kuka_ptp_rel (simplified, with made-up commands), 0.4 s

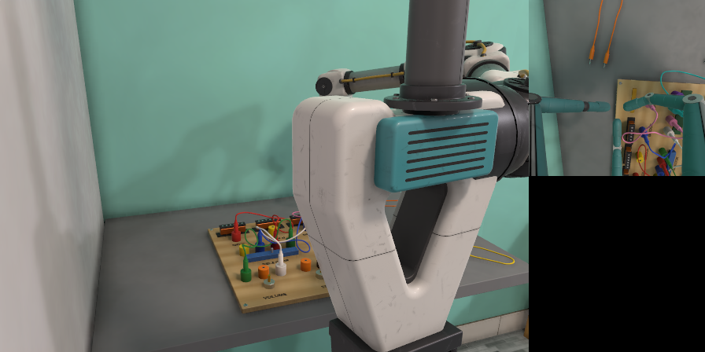R joints 105 48 -110 82 100 -81 -114, 662 -368 101, -1 1 -100, -82 57 1, 25, tips 0 -19 168, 17 9 167, -16 10 167. Torso joints 333. Base. Camera -316 320 516, 86 -40 -31, -43 -90 -1

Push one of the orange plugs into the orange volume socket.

PTP_REL {A1 -7.24, A2 -6.46, A3 3.34, A4 -24.27, A5 0.55, A6 -0.53, A7 -25.69}
GRIP(25.5)
